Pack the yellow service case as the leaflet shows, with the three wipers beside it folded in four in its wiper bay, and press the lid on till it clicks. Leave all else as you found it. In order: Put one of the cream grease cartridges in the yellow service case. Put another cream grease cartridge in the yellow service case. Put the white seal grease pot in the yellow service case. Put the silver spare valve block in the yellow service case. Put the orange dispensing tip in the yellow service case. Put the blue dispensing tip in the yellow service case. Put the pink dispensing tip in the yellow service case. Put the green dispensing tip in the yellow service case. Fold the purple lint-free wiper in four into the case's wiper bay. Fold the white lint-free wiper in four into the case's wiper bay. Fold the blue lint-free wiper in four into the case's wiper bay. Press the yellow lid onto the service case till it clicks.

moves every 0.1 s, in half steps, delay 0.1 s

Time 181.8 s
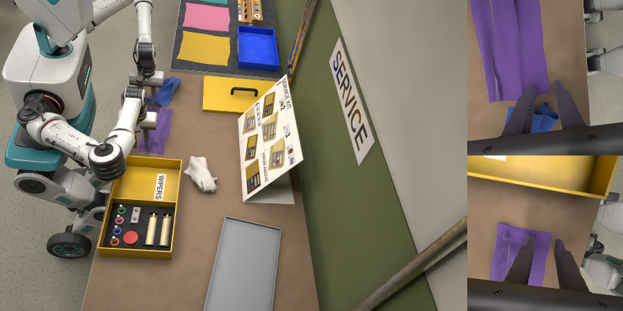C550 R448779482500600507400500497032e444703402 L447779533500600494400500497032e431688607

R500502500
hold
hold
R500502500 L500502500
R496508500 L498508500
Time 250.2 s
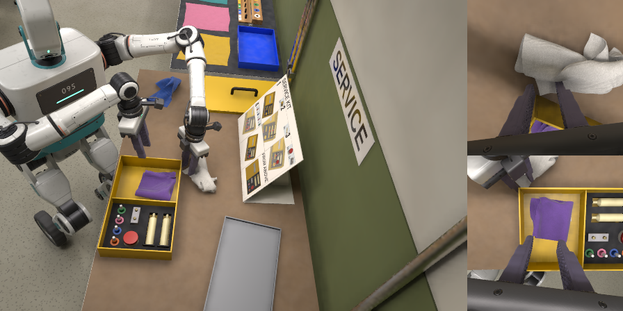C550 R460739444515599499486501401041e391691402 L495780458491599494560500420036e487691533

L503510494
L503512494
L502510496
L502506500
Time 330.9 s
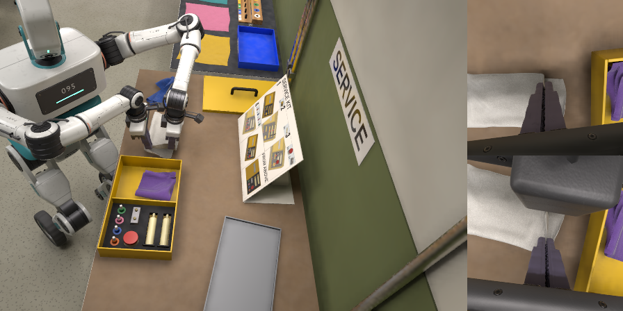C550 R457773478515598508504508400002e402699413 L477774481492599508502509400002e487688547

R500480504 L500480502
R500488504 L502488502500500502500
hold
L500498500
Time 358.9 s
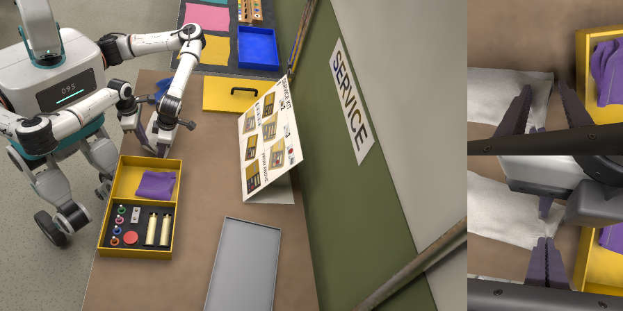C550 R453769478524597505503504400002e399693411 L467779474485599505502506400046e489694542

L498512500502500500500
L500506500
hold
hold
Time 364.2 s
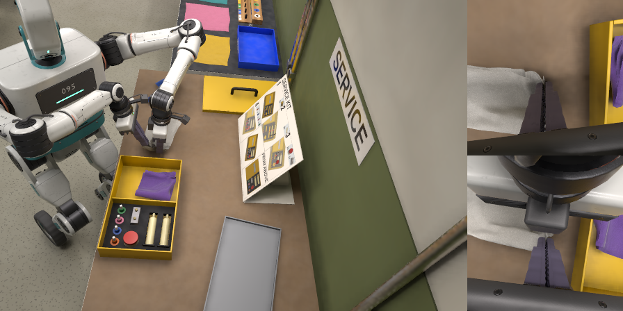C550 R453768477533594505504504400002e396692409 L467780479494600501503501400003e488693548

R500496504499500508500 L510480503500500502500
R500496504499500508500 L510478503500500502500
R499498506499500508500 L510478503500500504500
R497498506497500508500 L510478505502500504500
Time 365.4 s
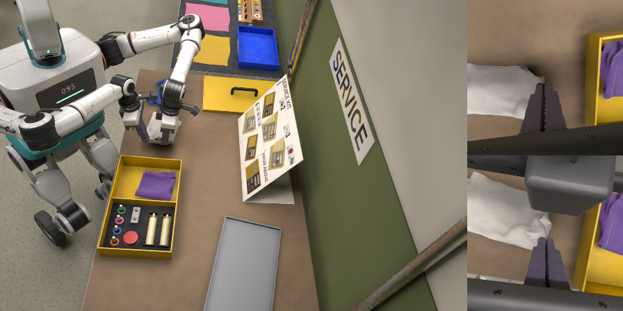C550 R454767480522598503503502400002e400692414 L470769481487599501503502400003e488692554

R494498501 L506492501
R496490504 L506484503
R497476508 L505472506498500500500
R499468512498502500500 L503460508
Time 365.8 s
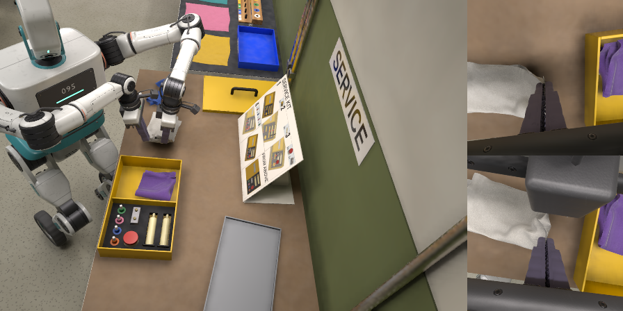C550 R454764480522598503503502400002e400691415 L471766481487599501502501400003e487691555

R499462514 L503454510
R501458512498500500500 L503452510498500500500
R499456510 L503452510e488482517
R499454512 L503450510
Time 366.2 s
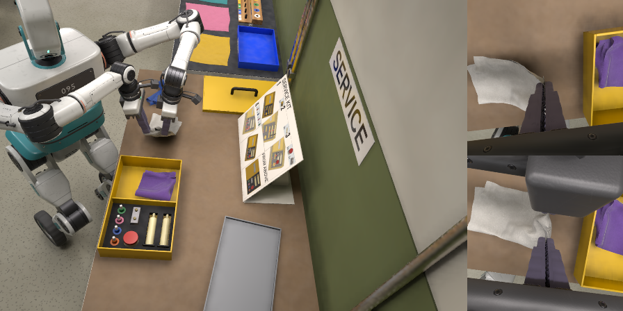C550 R455755483523597501503501400002e400686418 L471756484486599499502500400003e485688559

R499452512 L501450510
R499452510 L501450510
R499454510 L503452510
R499454510 L503452510
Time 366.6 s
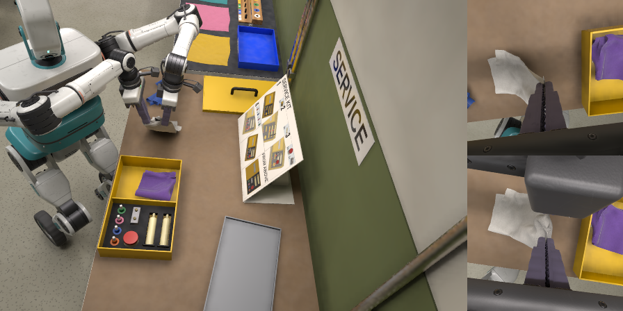C550 R455744485523597501503501400002e399682421 L471745486486599499502500400003e483685561

R499452510 L501452510
R499452510 L501450508
R498452504 L502450504
R498454496 L502452498
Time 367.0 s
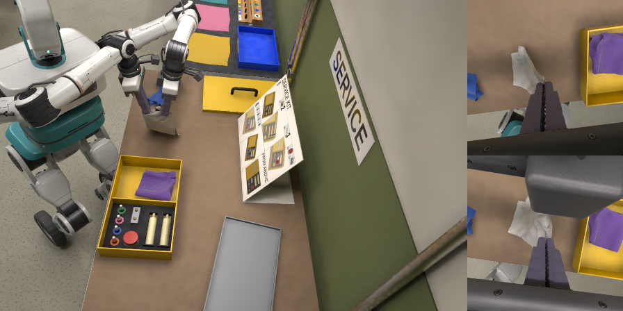C550 R455735487523597501503501400002e399679424 L471736487486599499502500400003e482684562

R499452492 L501452492
R499452490 L501452490
R497452490 L501452490e489472485
R497454490 L499450490
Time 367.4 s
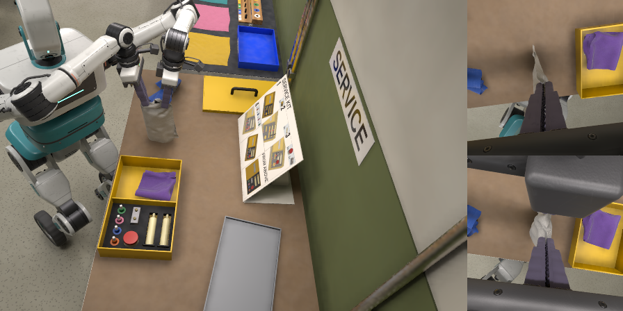C550 R455723485523597501503501400002e396675425 L471725486486599499502500400003e480678559

R497454490 L499452490500498498500
R499456486 L501456486
R498464476 L500462476
R497470464 L499468464
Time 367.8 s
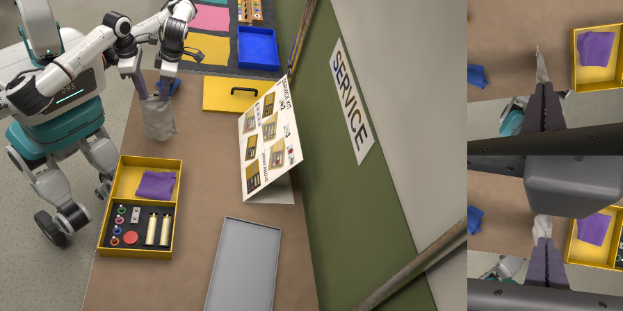C550 R455714482523597501503501400002e394671426 L470715483487599499503500400003e478673554

R498474458 L500474458
R498476456 L500476458
R498478458 L500476458
R498478458 L500478456
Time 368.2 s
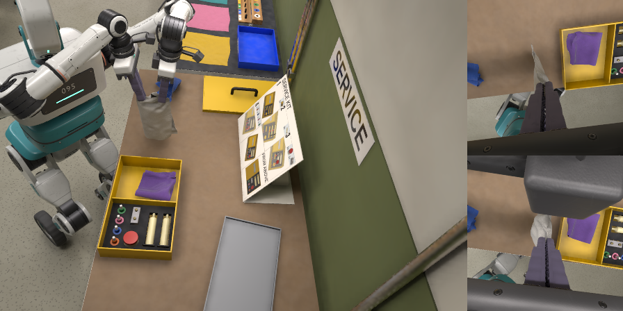C550 R454709473523597502503501400002e391671421 L470710473487599500503500400003e476669544

R496484453e482494478 L500484456
R496492451 L498490454
R496496451 L498496452
R496500451 L500500452
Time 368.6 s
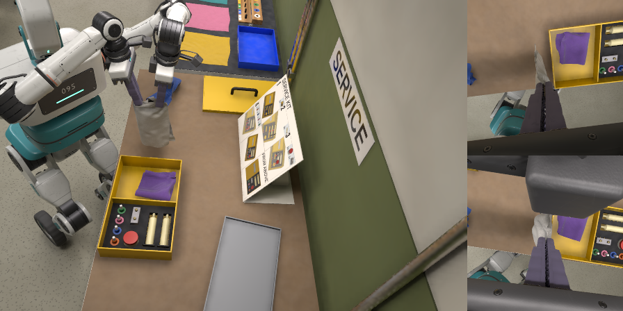C550 R453706463523597502503501400002e387670415 L469707463487599500503500400003e474667534

R496502451 L500500452
R496502449 L498500452
R496502451 L500500452
R498502456 L500500456
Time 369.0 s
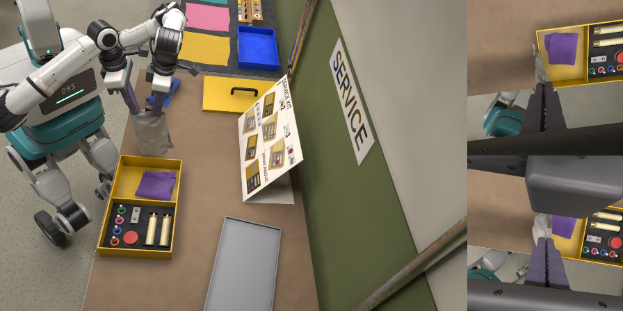C550 R453706454523597502503501400002e385672410 L469707454486599500503500400003e472667526

R499502466 L501500468
R498500478 L502500480
R499500490 L501500490
hold
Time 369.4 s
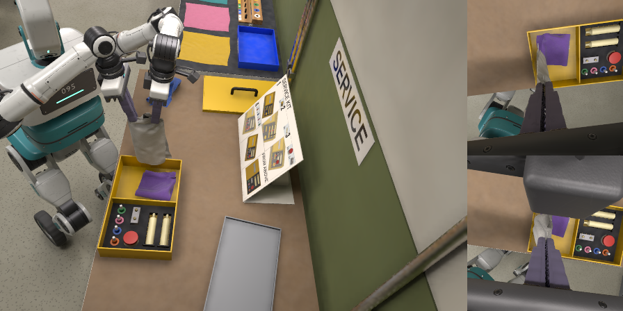C550 R453706447523597501503501400002e383673406 L468707448487599500503500400003e470667518

hold
hold
hold
hold
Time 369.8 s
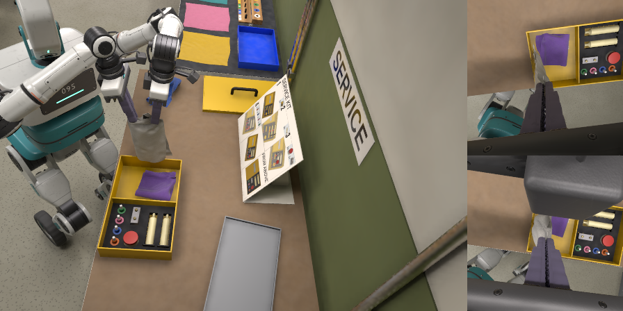C550 R453706447523597501503501400002e383673406 L468707448487599499503500400003e470667518

hold
hold
hold
hold
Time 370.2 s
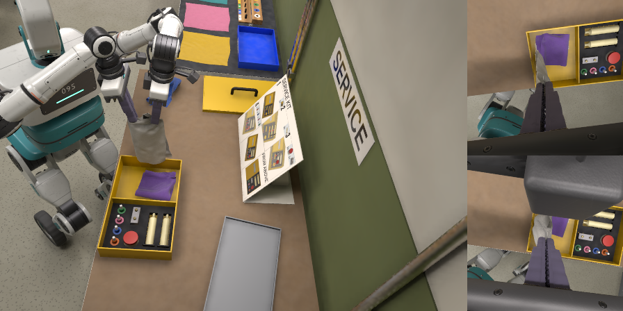C550 R453706447523597501503501400002e383673406 L468707448487599499503500400003e470667518

hold
hold
hold
hold
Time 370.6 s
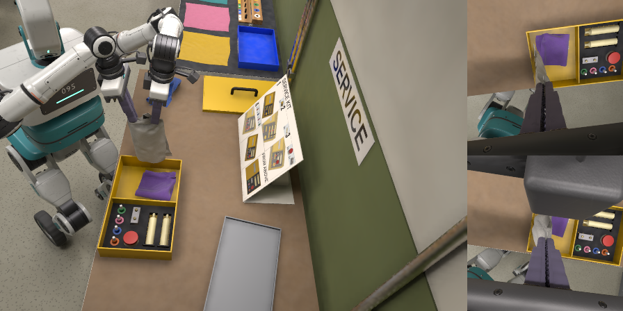C550 R453706447523597501503501400002e383673406 L468707448487599499503500400003e470667518

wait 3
R500504502 L502504500
R500510502 L502510500
R500516500 L502520500
R500522500 L502530500
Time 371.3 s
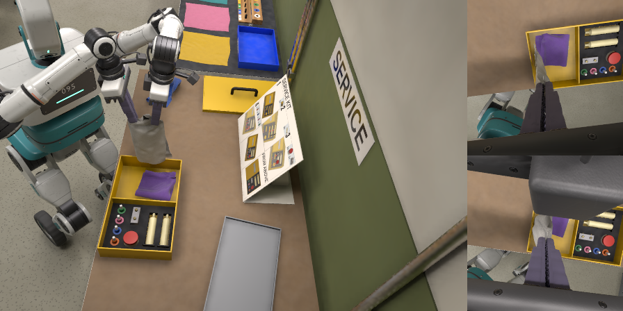C550 R453708447523597501503501400002e383674406 L468709448487599499503500400003e471668518

R500524500 L502534500e509504511
R500524498 L500534500
R500524498 L498534498
R500526500 L500536498
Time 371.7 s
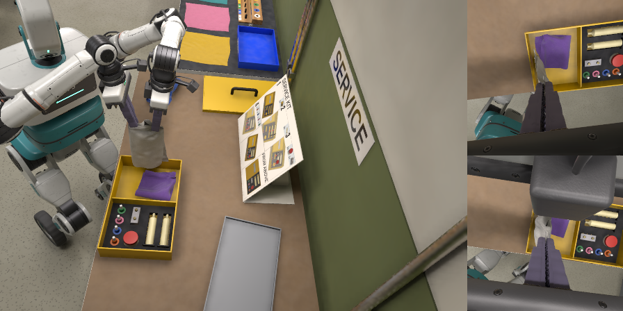C550 R453713447522597501503501400002e383677404 L468717447487599499503500400003e473670520

R500526498 L500536498
R500528496 L498534496
R501530492 L499532492
R501530488 L501532488
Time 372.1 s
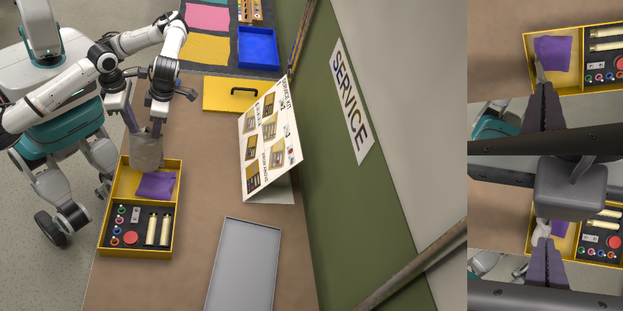C550 R453720446522597501503501400002e383680401 L468725446487599499503500400003e475672520

R502528482 L502530482
R502528478 L502526478
R500526476 L502526474
R500524474 L502524474
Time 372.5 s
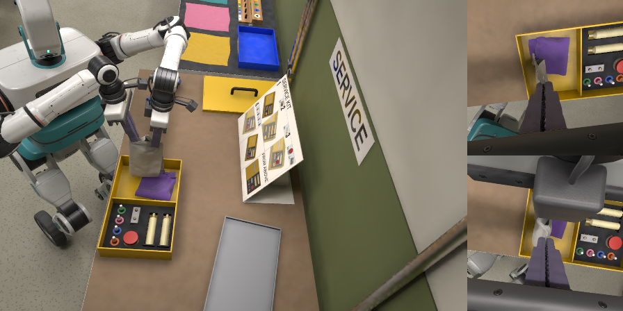C550 R453726442522597501503501400002e382684397 L469731442487599500503500400003e475675516

R502524474 L502524474
R502524476e489508487 L502524474
R502524474 L502524474
R500524474 L502524474
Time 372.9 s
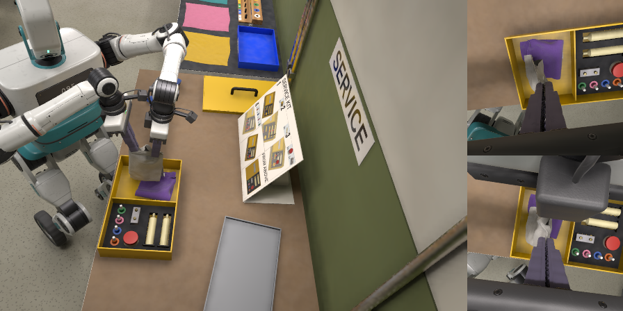C550 R453731436522597501503501400002e379686394 L469736436487599500503500400003e474678511

R500524474 L502524474
R502524474 L502526474
R502526476 L502524474
R500526476 L502526476
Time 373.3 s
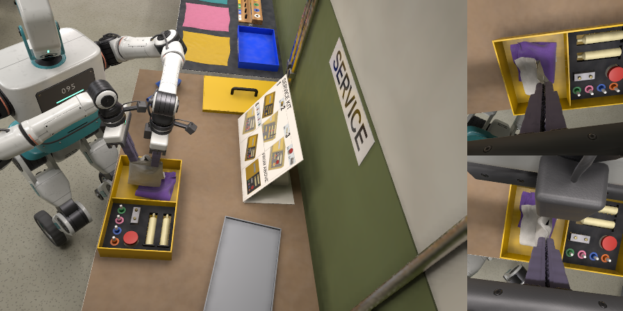C550 R454736431522597501503501400002e377690391 L469741431487599500503500400003e473681506

R500526476 L502526476
R502526478 L502526476
R502526476 L502528478
R502526476 L502526478
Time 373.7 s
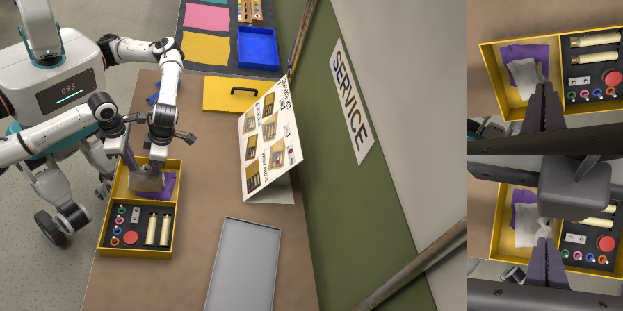C550 R454741426522597501503501400002e376692389 L470746426487599500503500400003e472684502

R502528478 L502526476
R502526478 L502526476
R500526478 L502526478
R500524480 L502524480
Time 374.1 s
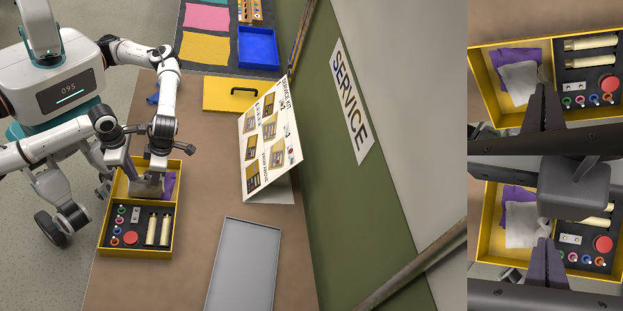C550 R454748421522597501503501400002e374697386 L470753421487599500503500400003e470689495

R501518484 L503518484
R501512490 L503512490
hold
L500500498
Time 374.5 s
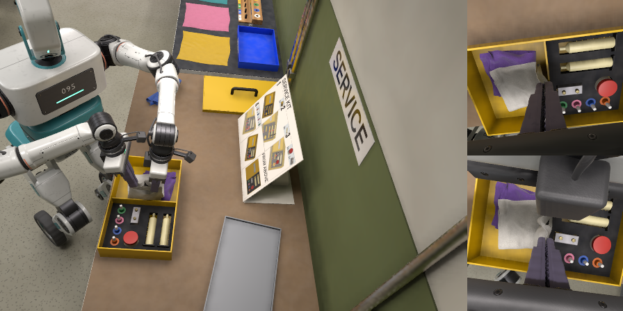C550 R455751418523597501503501400002e373699385 L470756418487599499503500400003e469691493

L500500500
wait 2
R498500502498500500500 L500500504498500500500
R497502508494502499500 L497498510496500500500
R497504516492502501500 L496498518492500499500
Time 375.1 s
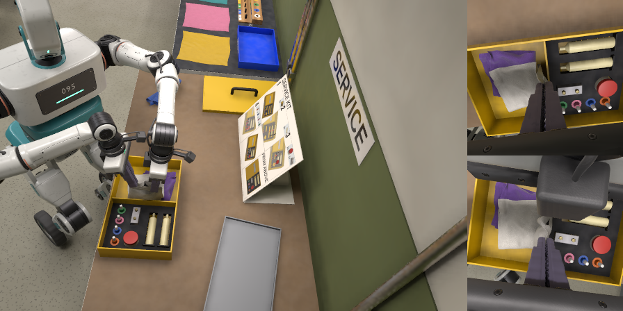C550 R454751419523597500502500400002e373698385 L470756419487599499503499400003e471690495

R494504522488502501500 L494498526488498501500
R494506524486502499500 L492500527486498501500
R494508526486504499500 L491502529486498501500
R492512523486504501500 L492506527486498501500e523484556
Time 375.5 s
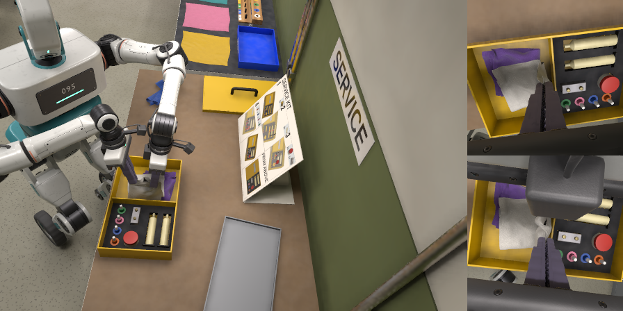C550 R453752423523597491501490400002e377696388 L469756424487599489504490401003e478687508

R492518525486504501500 L494510526486498501500e521488556
R492520525486504501500 L494510524486498499500e521498554
R492518525486502501500 L494510526486498499500e519502554
R492518523486502501500 L496510524486498501500e517502554
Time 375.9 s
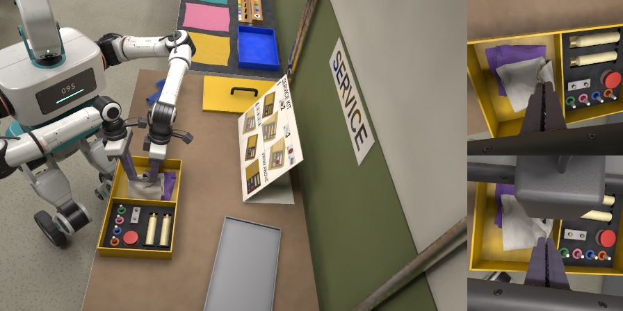C550 R452756429522595480498480402002e382694392 L467758430488597479506479402003e482685520

R492520523486504499500 L496512524486498501500
R492522523488504499500 L496516522488498499500
R492524521488502501500 L498520520488498499500
R494526520488502501500 L498520518488498499500
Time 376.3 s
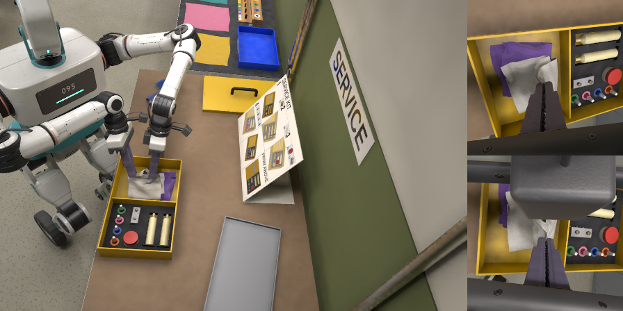C550 R450760434523593470495470405002e387693398 L466761434488594469507469405003e485686530

R494526522488504501500 L500520518488498499500
R492526521490504501500 L500518518488498499500
R492526519488502501500 L498520518488498499500
R492528517488502501500 L501522516488498499500
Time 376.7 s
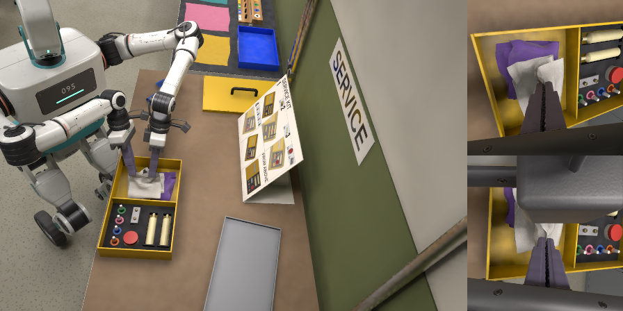C550 R449765438522589461493462408002e393693404 L465765439489591460508460408003e487689539

R493530515488504501500 L503522516488498499500
R495532514488504501500 L503522512488498499500
R495530512488504503500 L503520510488498499500
R495522508492502503500 L503516508490498499500
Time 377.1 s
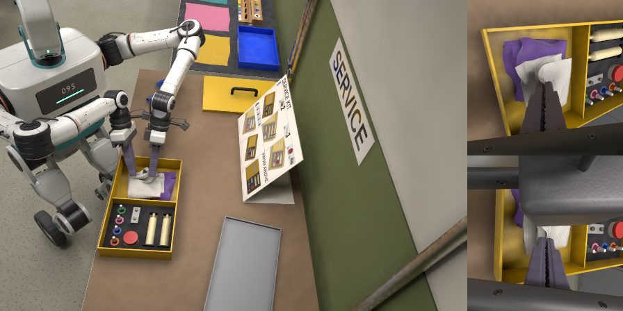C550 R449771442522585452491453412002e399695411 L464770442489587452509452413003e489692546

R495514506496502502500 L504508504494498499500
R496508504
L506502501
R496504500 L506500501
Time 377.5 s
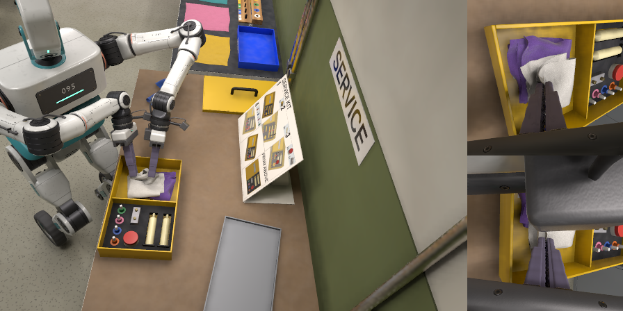C550 R449774443521583449490450414002e401696413 L464772443490585448509449414003e489694547

hold
L506498501
R499506506494502501500 L507502509494498499500
R501508512490502501500 L507506517488498499500
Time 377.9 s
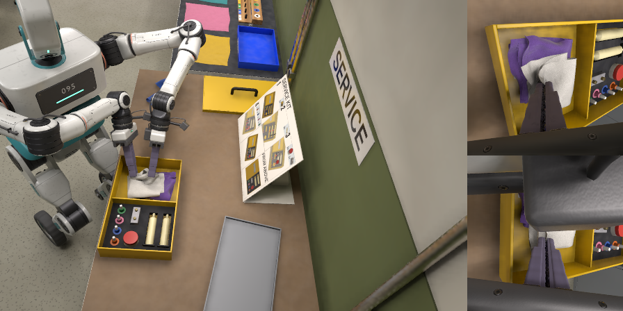C550 R449774443521583449490450414002e401696413 L464772443490585448509449415003e489694547

R501506510492502501500 L507504513
R500502502498502502512 L506502505498498498511
hold
hold
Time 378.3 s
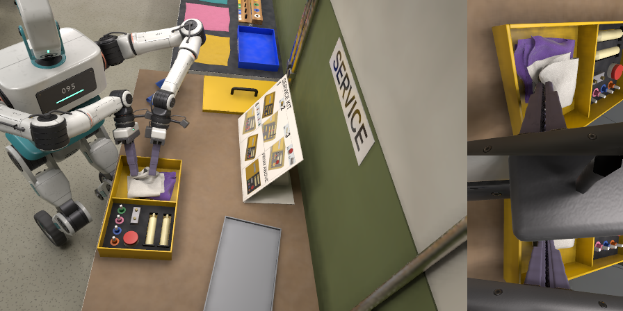C550 R449775445521581445489446417004e404696418 L464773445491582444510444418003e489696553

L504500500500500500500
hold
hold
hold
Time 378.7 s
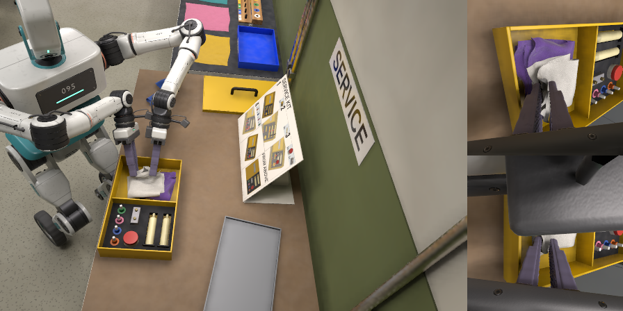C550 R449775445520581445489446417014e403696418 L465773445491582443510444418014e489696553

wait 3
R500496504504500500500 L500498504504500500500
R499492510508498501500 L501494510508502501500
R499484514512496501500 L503486514512502501500
R498478518516496501500 L502482520516502499500
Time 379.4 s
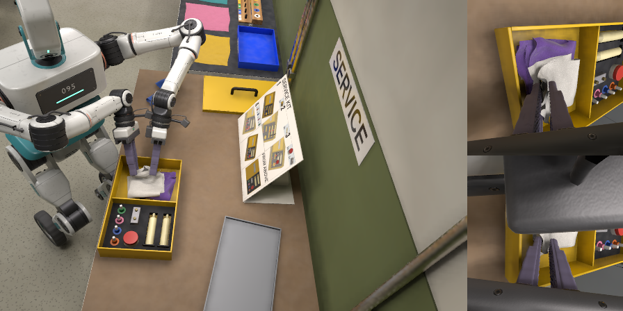C550 R449773446520583448490449414014e402696416 L465772447490584447509448415014e489694553

R496470518516496501500 L502476520518502500500
R497466516516496499500 L502472518518502502500
R499466512516496499500 L503470512518502502500
R499466508518496502500 L503468508518502500500
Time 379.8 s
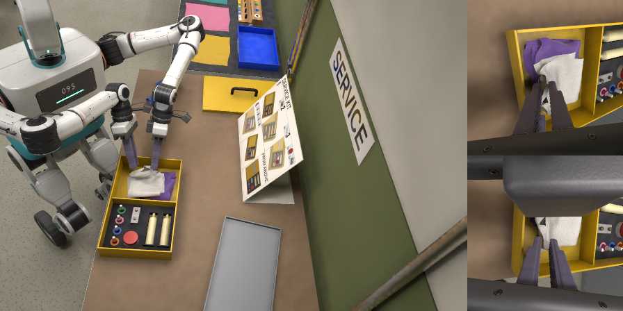C550 R448767450522589460493460409014e398693411 L465767451489590458508459409014e487690550

R499466506520496502500 L503466506520504500500e490470471
R499466506520496500500 L503466506520504502500e489470467
R500466504520496500500 L504466504520502502500
R502466504520496502500 L504468504520502500500
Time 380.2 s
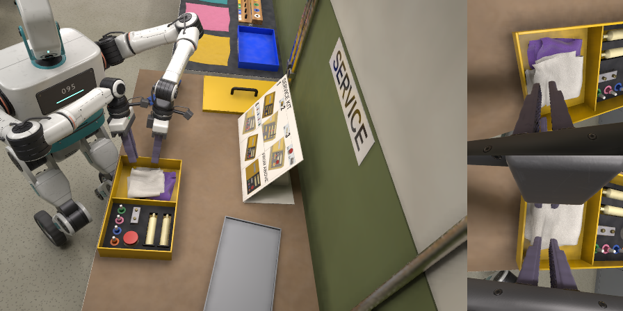C550 R448760451523593472496472404014e394693405 L466760452488595470506471405014e486685545

R502466502518496502500 L508468503518502500500
R502466500516496501500 L512466501518502502500
R504466498516496501500 L512466503518502502500
R504466498516496501500 L512466501516502499500
